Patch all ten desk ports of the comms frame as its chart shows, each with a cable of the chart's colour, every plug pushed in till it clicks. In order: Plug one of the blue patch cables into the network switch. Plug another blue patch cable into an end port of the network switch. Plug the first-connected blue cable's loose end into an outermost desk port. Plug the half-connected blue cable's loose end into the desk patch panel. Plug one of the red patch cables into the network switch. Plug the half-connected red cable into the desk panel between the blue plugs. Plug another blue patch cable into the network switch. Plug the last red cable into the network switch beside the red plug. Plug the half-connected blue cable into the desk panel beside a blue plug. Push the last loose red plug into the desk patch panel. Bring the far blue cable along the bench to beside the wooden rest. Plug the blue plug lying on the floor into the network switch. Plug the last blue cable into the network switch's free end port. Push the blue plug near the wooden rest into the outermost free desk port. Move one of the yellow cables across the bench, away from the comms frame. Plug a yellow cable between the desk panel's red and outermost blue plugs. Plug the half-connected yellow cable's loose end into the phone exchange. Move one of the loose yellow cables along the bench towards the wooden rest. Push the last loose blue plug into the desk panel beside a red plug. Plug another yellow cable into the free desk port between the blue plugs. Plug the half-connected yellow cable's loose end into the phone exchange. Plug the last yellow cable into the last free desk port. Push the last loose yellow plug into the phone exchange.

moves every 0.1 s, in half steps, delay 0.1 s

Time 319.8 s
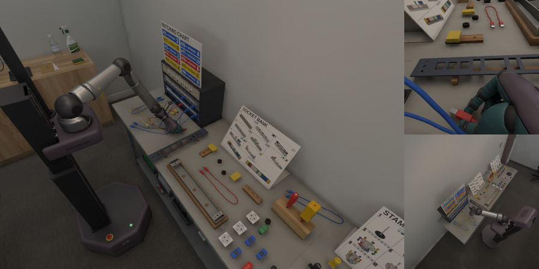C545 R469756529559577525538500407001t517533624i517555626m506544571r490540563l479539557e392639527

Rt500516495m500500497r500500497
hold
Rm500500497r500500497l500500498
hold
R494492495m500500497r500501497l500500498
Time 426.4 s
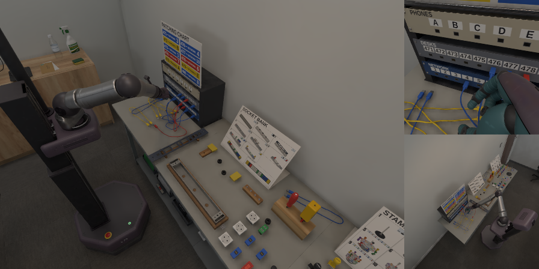C545 R430708562462580547577500564014t515527625i515568626m507543574r490540566l479539560e426617446

hold
hold
hold
hold
hold
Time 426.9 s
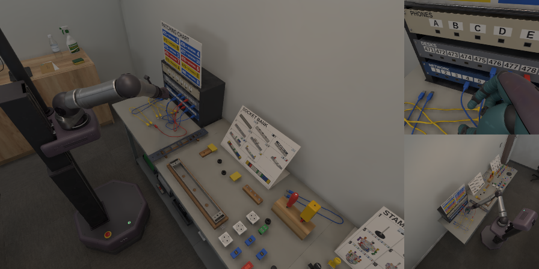C545 R431708562461579547577500564014t515527625i515568626m507543574r490540566l479539560e426617447

hold
hold
R495508476t500506500i500494500
R492518450
R488530416t500505500i500494500
R485538398t500505500i501494500
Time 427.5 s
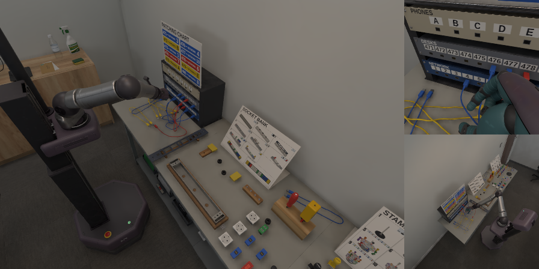C545 R430710559461580547577500564007t515531625i515563626m507543574r490540566l479539560e426619443

R482550389t500505500i501494500
R483560390t500505500
R488578408t500508497i501492497r500500499l500500499
R492592429t500501500i500498500r500501500
R496598457t500499500i500501500r500500501
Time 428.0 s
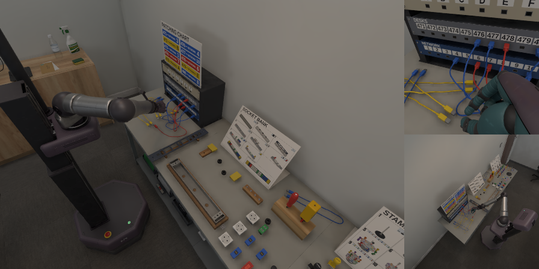C545 R428721537462579547577499563000t515539624i516554625m507543574r490540566l479539560e423631421

R500596477i500502501r500500501
R503584489l500500501
R502572493
R502554493
R501542496
